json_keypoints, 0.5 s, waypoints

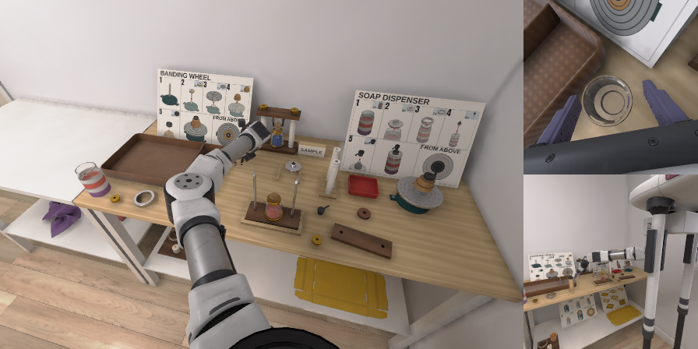R 952 282 39, 37 46 -80, 78 -63 0, 80. Base. Head 13 44. Camera 250 19 659, 70 17 -69, 23 -97 0
{"arm": {"points": [907.6, 226.4, 135.6, 913.2, 313.3, 39.2, 990.8, 250.9, 38.9]}, "base": [0.0, 0.0, 0.000], "head": [0.233, 0.768]}

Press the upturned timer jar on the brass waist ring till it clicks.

{"arm": {"points": [907.7, 226.4, 135.7, 930.5, 299.4, 39.1, 973.8, 264.6, 39.0]}, "base": [0.0, -0.1, 0.000], "head": [0.231, 0.768]}
